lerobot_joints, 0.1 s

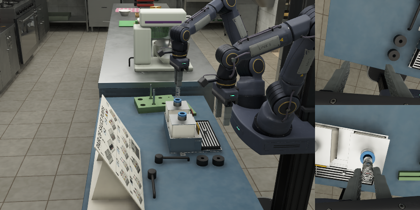R joints -21 28 8 94 -23 70 23, 440 -68 250, 0 0 -100, 26 -96 0, 19. L joints -1 -2 -14 108 -22 71 3, 341 353 271, 0 0 -100, 17 -98 0, 58. Torso joints 528. Base. Camera 668 1473 820, -8 -91 -40, -100 8 1
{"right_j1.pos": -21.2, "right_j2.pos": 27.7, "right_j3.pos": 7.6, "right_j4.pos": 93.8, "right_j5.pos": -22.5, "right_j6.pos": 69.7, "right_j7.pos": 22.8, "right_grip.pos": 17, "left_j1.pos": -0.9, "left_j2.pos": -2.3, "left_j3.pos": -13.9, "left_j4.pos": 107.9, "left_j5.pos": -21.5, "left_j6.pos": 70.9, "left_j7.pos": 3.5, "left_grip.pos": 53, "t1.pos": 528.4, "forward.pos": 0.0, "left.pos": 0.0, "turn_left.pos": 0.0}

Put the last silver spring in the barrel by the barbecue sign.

{"right_j1.pos": -20.8, "right_j2.pos": 28.1, "right_j3.pos": 7.5, "right_j4.pos": 94.6, "right_j5.pos": -22.5, "right_j6.pos": 68.4, "right_j7.pos": 22.8, "right_grip.pos": 7, "left_j1.pos": -0.9, "left_j2.pos": -2.3, "left_j3.pos": -13.9, "left_j4.pos": 107.9, "left_j5.pos": -21.5, "left_j6.pos": 70.9, "left_j7.pos": 3.5, "left_grip.pos": 53, "t1.pos": 528.4, "forward.pos": 0.0, "left.pos": 0.0, "turn_left.pos": 0.0}
